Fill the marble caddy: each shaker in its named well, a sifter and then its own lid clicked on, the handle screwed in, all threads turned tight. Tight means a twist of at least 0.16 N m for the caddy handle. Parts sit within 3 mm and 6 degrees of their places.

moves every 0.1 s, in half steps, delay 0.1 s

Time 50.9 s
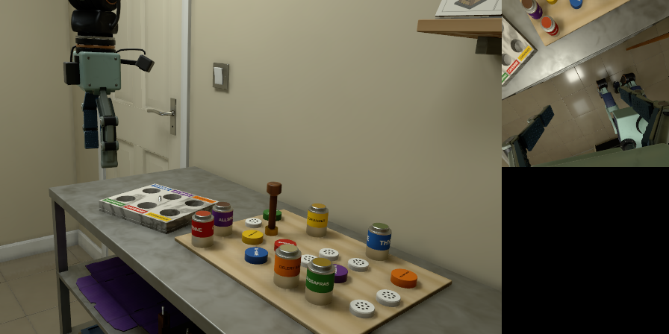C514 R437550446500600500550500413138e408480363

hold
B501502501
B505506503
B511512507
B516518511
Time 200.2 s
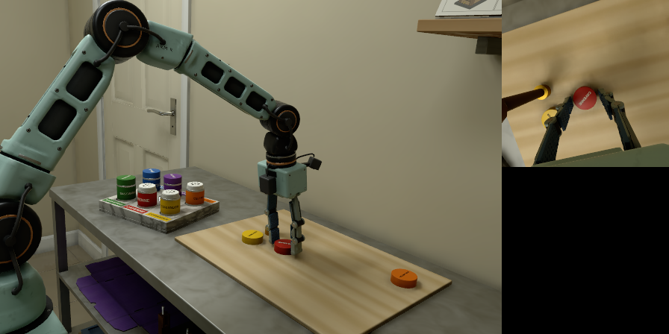C514 R526603486511599509563500423053e446496446

hold
hold
hold
hold
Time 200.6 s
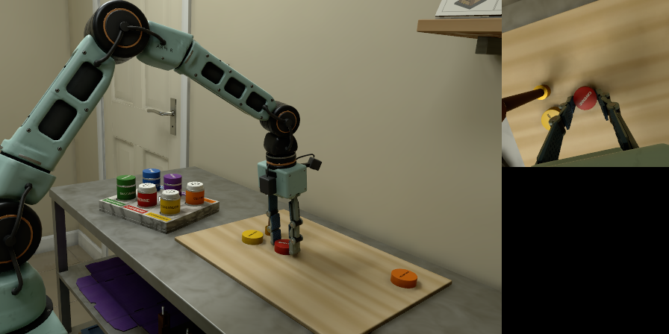C514 R526603486511599509563500423049e446496446

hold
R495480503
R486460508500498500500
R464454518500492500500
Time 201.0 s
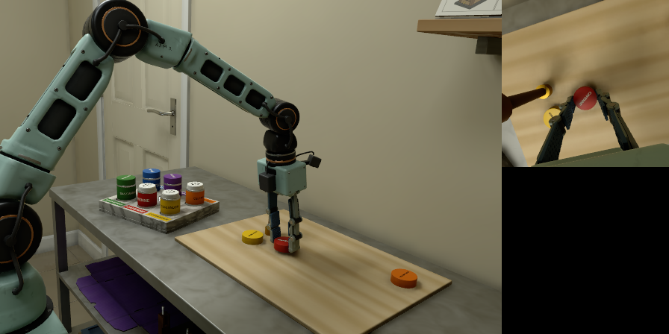C514 R524599487511599509564500423049e444495444

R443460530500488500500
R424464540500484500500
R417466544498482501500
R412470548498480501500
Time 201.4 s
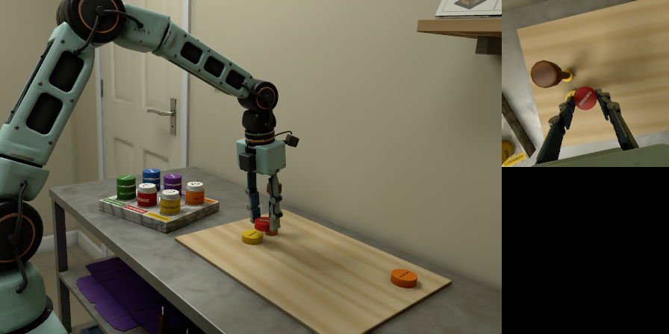C514 R509591495511599510572499431050e435489441

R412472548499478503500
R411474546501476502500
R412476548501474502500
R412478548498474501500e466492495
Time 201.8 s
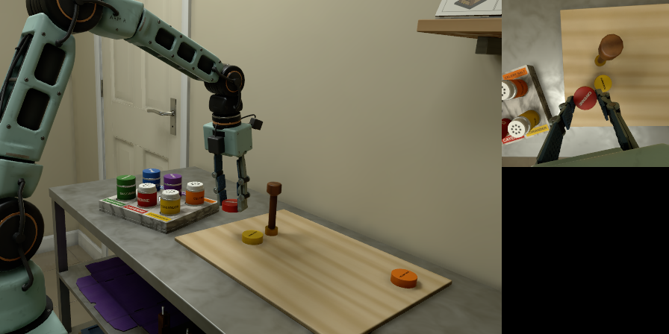C514 R490585505508599512584500445049e427486437

R410478549498474501500
R410478549501474502500
R412480548501474502500
R412482548500474500500
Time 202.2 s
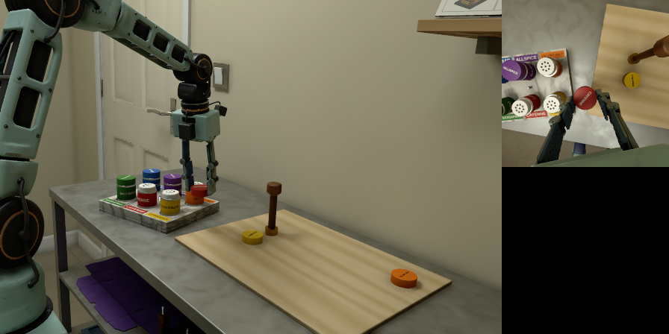C514 R470580516506599513593499463049e421485436

R408484550500476500500
R408484550501478502500
R412488548501480502500
R412494548501482502500
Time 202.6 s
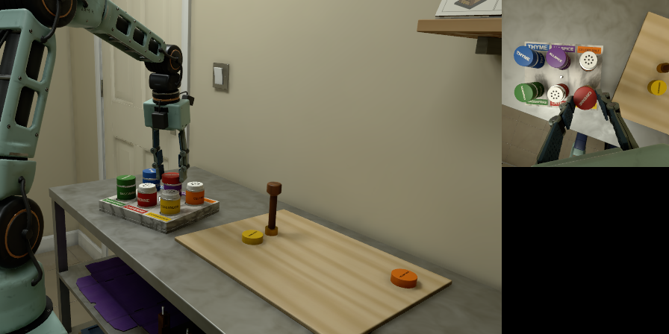C514 R450577527503599514598499479049e417485438

R420502542500486500500
R445516532500490500500
R470526516501494502500
R490520506
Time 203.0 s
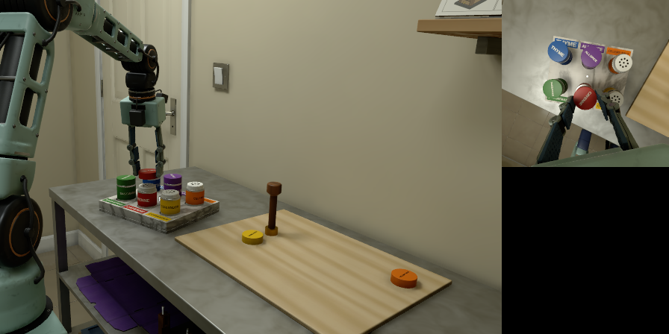C514 R437580534502599514599499487049e415486442

hold
hold
hold
R503510498
R503522498
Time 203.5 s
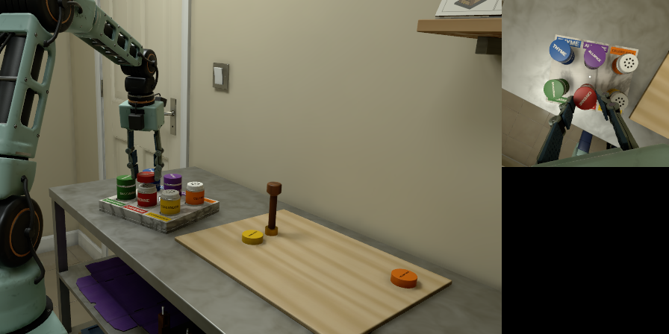C514 R437581534502599514599500488049e415486442

R502528499
R500526500
R501522497
R501516497
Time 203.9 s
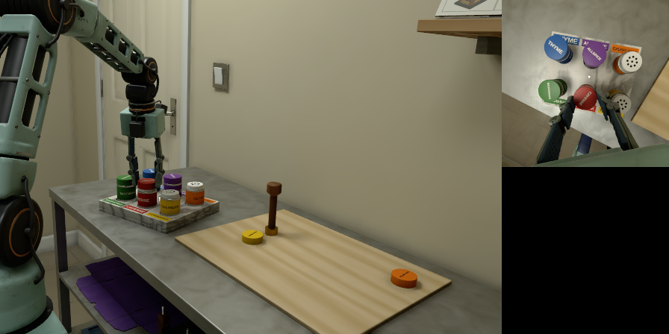C514 R437587533502599514599500487049e415487443

R500518500
R500522500
hold
hold
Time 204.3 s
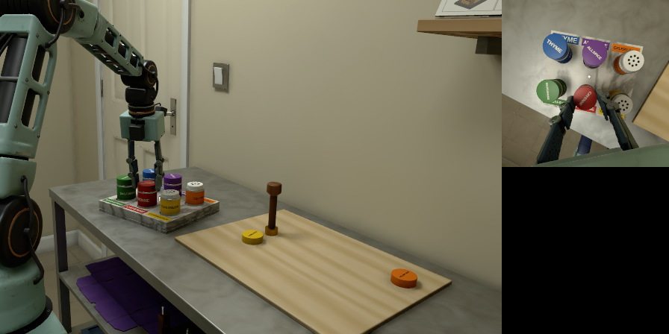C514 R437587533502599515599500487049e415487443

R502510499
R502502499497500499512
R501500497
hold
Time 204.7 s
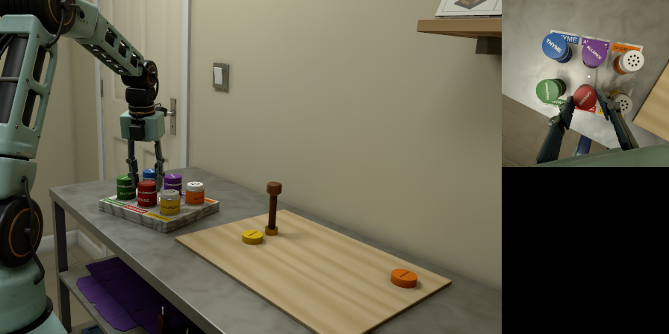C514 R437587533502599514599500488060e415487443

hold
R501496502
R504478500
R510462494500502500500
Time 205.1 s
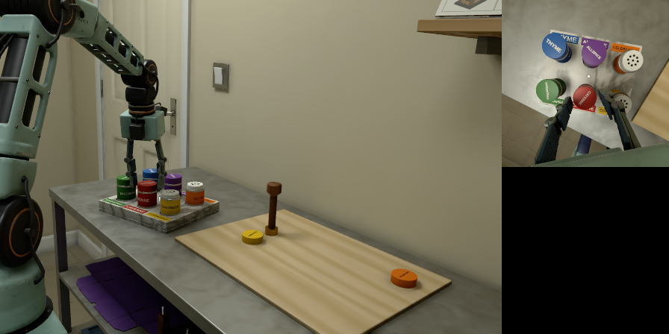C514 R438585533502599514599500488061e415487443

R530464484500504500500
R553480472500506500500
R576490460500508500500
R590494451502512499500
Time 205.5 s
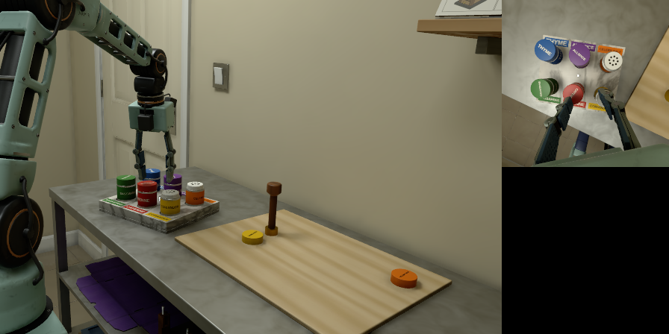C514 R449580527503599514599500483061e417485438

R594496451502514499500
R595500448500514500500
R595502448502516499500
R597502447502518499500
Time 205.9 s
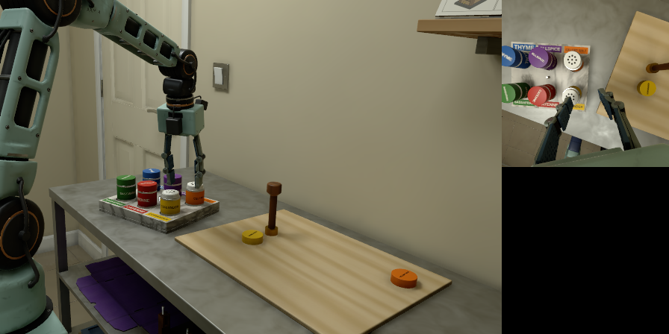C514 R469580516505599515596500472061e421484434

R598502449501518497500e514502500
R598506449501520497500
R594506451501520497500
R596504450501520497500
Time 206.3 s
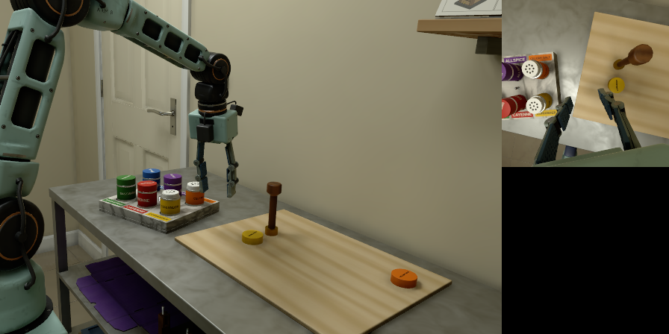C514 R491580505508599515591499458061e426485434

R594506451503520498500
R595506448503520498500
R597508447501522497500
R593508449501522497500
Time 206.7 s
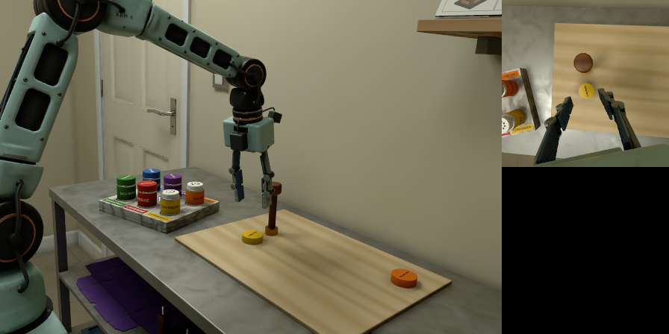C514 R512582493511598515583499445061e434487436

R593508449502520496500
R598508446502520496500
R594508451503520498500
R594508451501520497500
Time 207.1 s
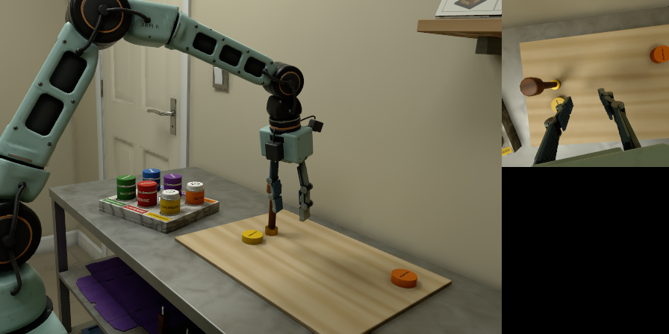C514 R533583482514598515574500432061e444492438

R596510450501520497500
R594512451502518496500
R593512449503518498500e558540506
R593512449501516497500
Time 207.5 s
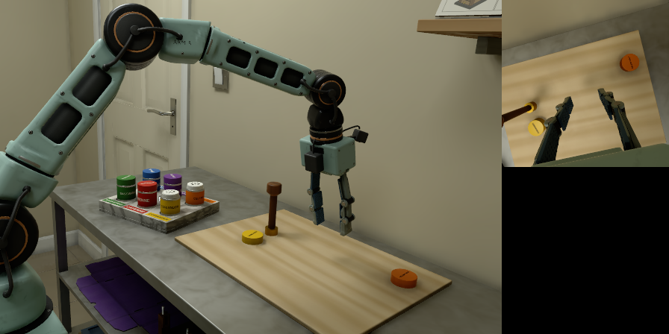C514 R554586471517598514563500422061e458501440

R595514453501514497500
R594516451502514496500
R592522450502514496500
R581524457501510497500
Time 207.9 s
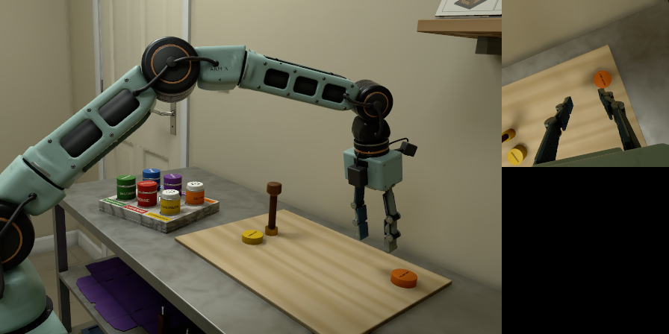C514 R574590460519597512555500416061e474514438

R561530469502508499500
R533534484
R513520494
hold
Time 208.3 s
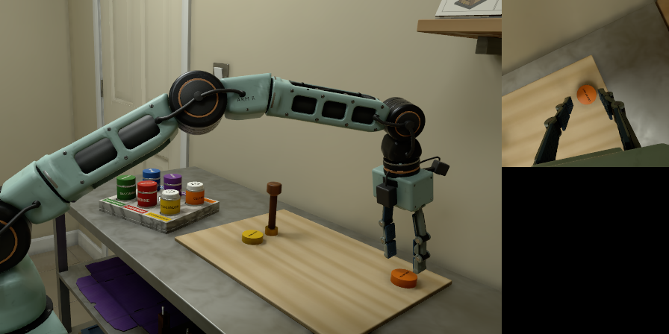C514 R583596456520597512552500414061e482523435

hold
hold
R501522502499500498500
R501540502
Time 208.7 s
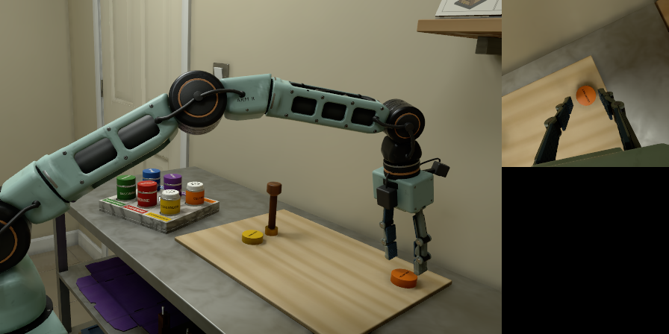C514 R583597456521597512552500414061e482523435

R501538502
R500522500
R498510501
R498504501
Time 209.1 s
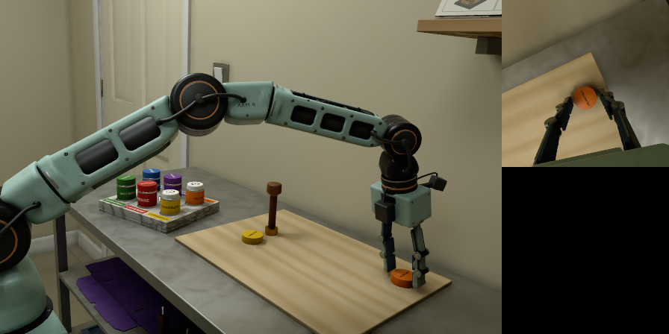C514 R583603456521597512552500414061e482523436

hold
R500500500502500499473
hold
hold
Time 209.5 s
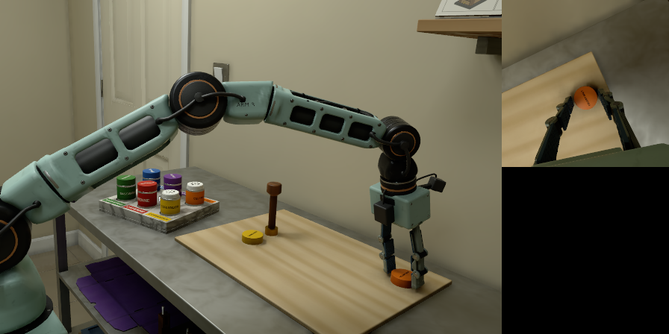C514 R583603456521597513552500414049e481523436

hold
hold
hold
hold
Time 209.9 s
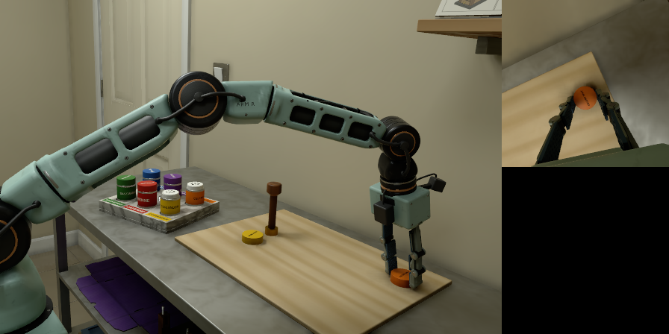C514 R583603456521597513552500414048e481523436

hold
R494482501
R483464503
R456460509498496501500
R432468516498492501500
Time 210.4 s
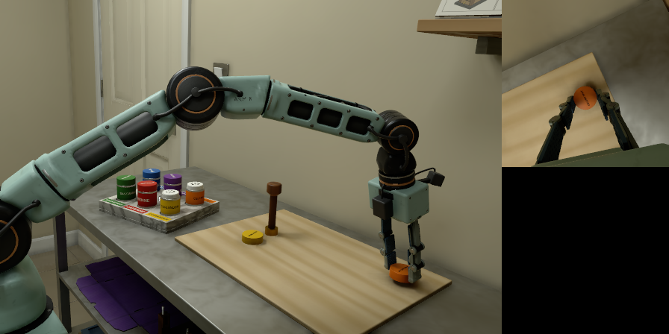C514 R580598456522597513552500415048e477517436

R416472524500490500500
R406474530498488501500
R402476535498486501500
R404478538499484503500e427448503
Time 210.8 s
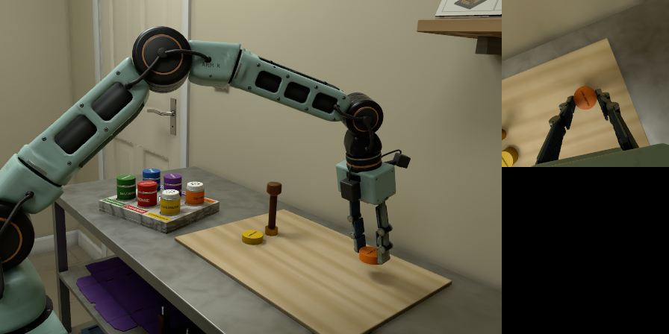C514 R562592462521597514559499419048e460501437

R405480540499484503500
R407480543499484503500
R409480547499482503500
R411482550499480503500
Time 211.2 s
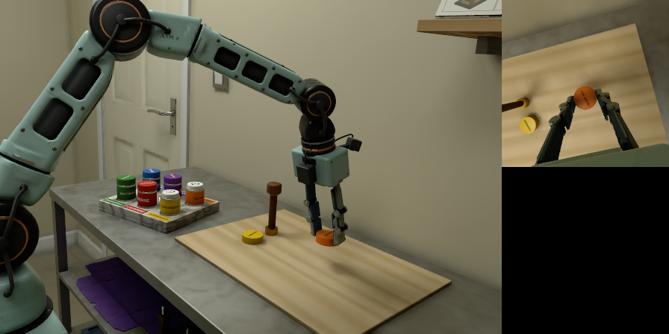C514 R541588471519597517568499427048e445491436

R413484554499480503500
R413482556499480503500
R415484557498482501500
R416484562500480500500
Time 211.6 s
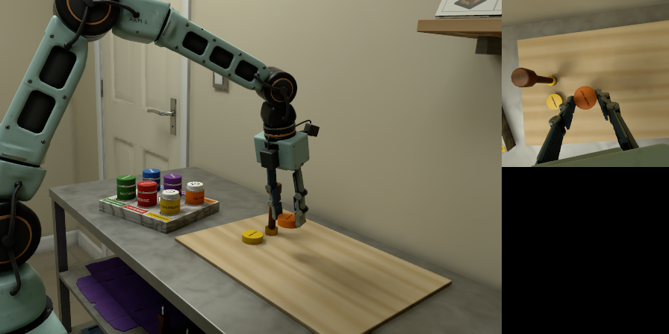C514 R521584483516597519578499438048e434486433

R418484565501480502500
R421486566499480503500
R422488567499482503500
R426486570500482500500
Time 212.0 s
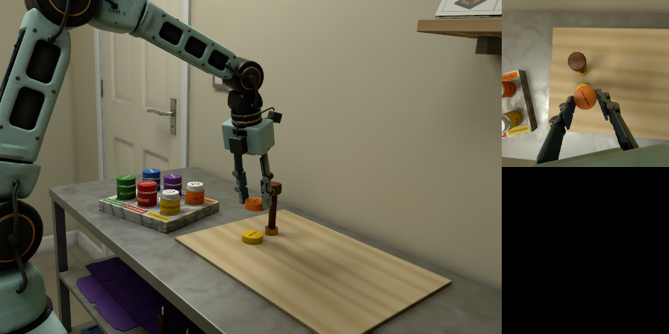C514 R504581497513597520587499450048e428484432

R426486574500482500500
R427488576501482502500
R431490575501482502500
R432490580501484502500
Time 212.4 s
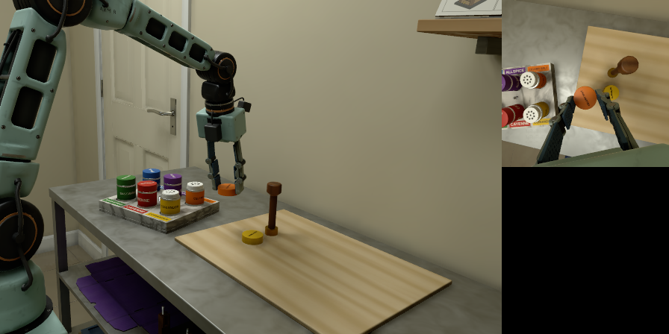C514 R487578513510597522593499463048e425485435

R436494582500486500500
R441496584500486500500e490514541
R444500584503488501500e492518547
R451506577503490501500
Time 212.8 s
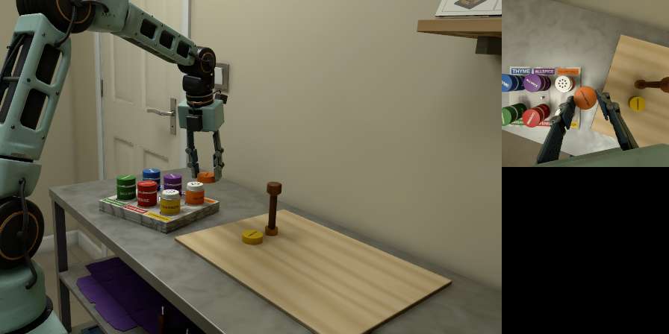C514 R474576531507597522596499473048e424488444

R466516556
R483524534500496500500
R494518513
R499506503
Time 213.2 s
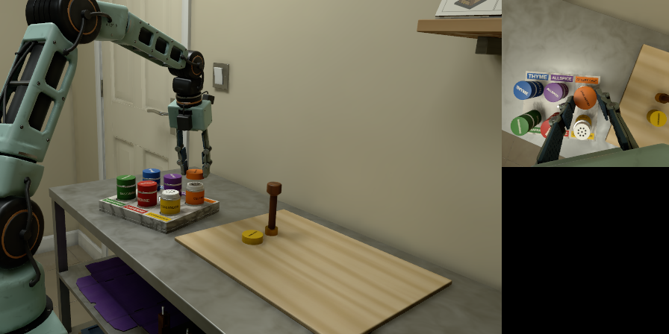C514 R467580542506597522597499477048e424491450

hold
hold
R502512499
R502522499
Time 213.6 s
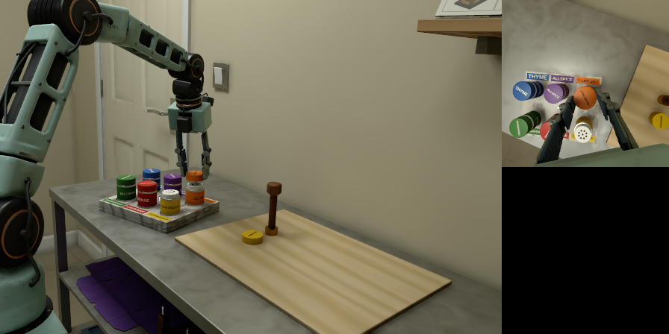C514 R467581542506597523597499477048e424491450

R500528500
R500526500
R499522498
R499518498
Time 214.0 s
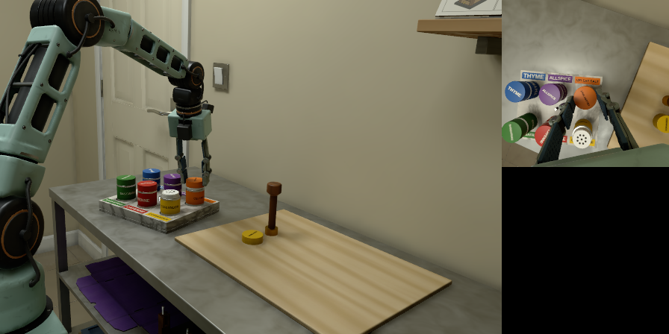C514 R468586542506597523597499477048e424492451

R499518498500500500500
R499522498
R500522500
hold
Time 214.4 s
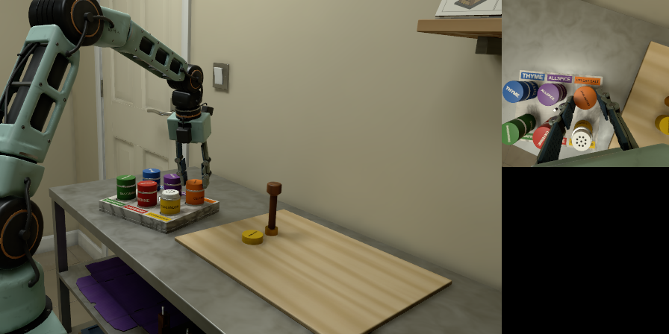C514 R467587542506597525597499477048e424492451

hold
R500512500
R500504500497500502512
R500502500
R500500500
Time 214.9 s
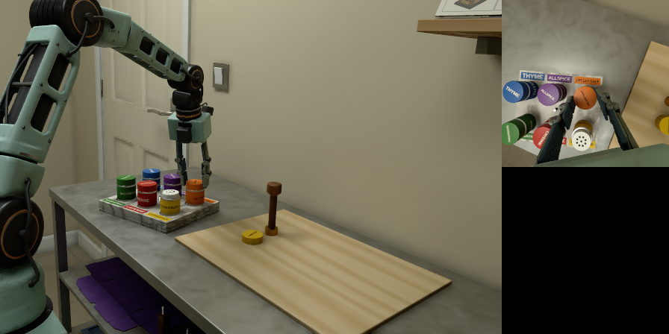C514 R468587542505597523597500477054e425492451

R499498498499500498500
R500496500
R502480499
R506462494500502500500
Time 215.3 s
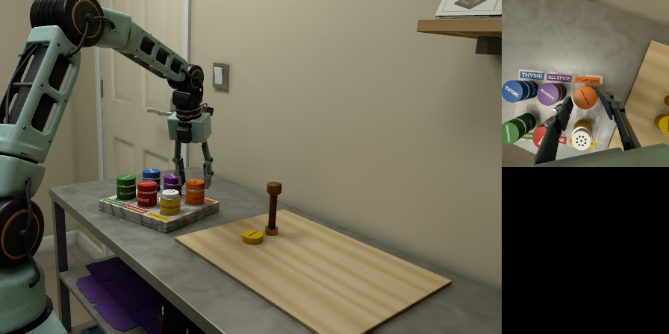C514 R467586542506597523597499477061e424492451

R518464480500504500500
R532478464498508501500
R549492446497512502500
R561502432497516502500
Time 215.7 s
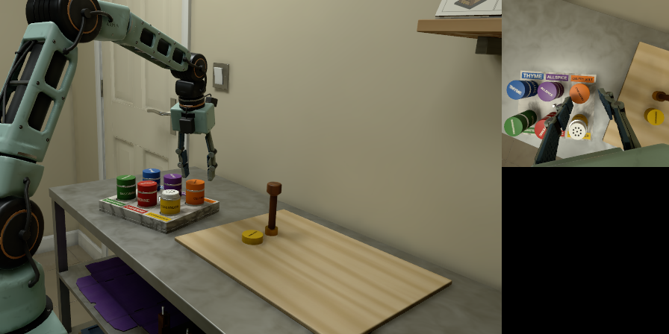C514 R473580536507597522596499473061e425489446

R565510427497520502500
R567514426495522503500
R567516426495522503500
R567520426495522503500
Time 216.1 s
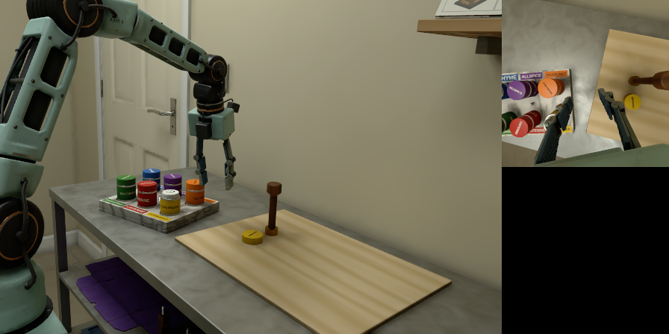C514 R487582520508598518591501458061e428488441

R565524427494522501500
R565530429494520501500
R559534435496518500500
R552538444497514502500
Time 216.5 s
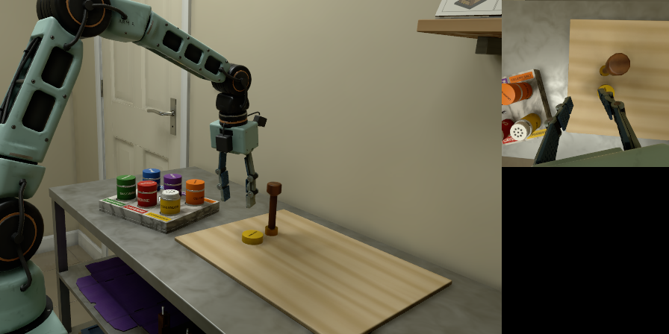C514 R501587504508599513583500445061e433489440

R535540462498510501500
R517538482e507510515
R503524493499502498500e500506512
hold
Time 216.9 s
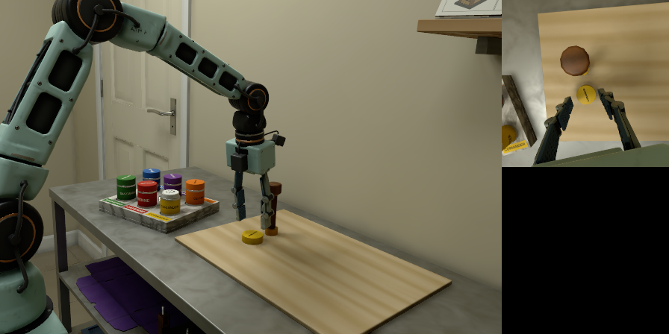C514 R508596497508599512580501440061e436491442

R500500500
hold
R500504500
R498520501498498501500
